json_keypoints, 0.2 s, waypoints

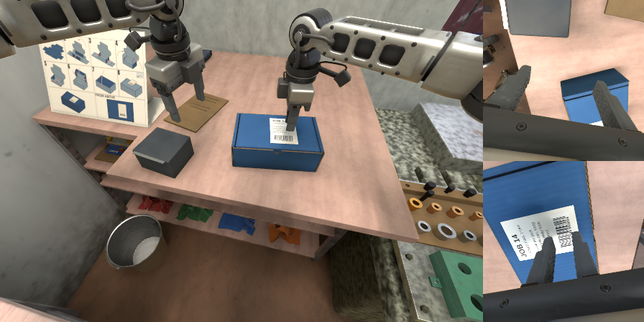R 538 -127 142, 0 0 -100, -100 8 0, 22. L 531 126 198, 9 -1 -100, 85 -52 8, 80. Base. Head 0 49. Camera 118 1 468, 66 0 -75, 0 -100 0
{"right": {"points": [538.7, -126.6, 261.8, 559.6, -128.8, 141.7, 517.3, -125.4, 141.8]}, "left": {"points": [520.5, 127.5, 317.5, 573.4, 100.4, 202.0, 488.6, 152.4, 194.0]}, "base": [0.0, 0.0, 0.000], "head": [-0.001, 0.849]}

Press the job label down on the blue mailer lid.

{"right": {"points": [518.1, -217.3, 301.8, 559.5, -220.5, 181.9, 477.3, -213.7, 181.7]}, "left": {"points": [521.4, 126.7, 316.5, 574.2, 100.1, 200.8, 489.4, 152.0, 193.1]}, "base": [0.4, -0.1, 0.000], "head": [0.011, 0.845]}
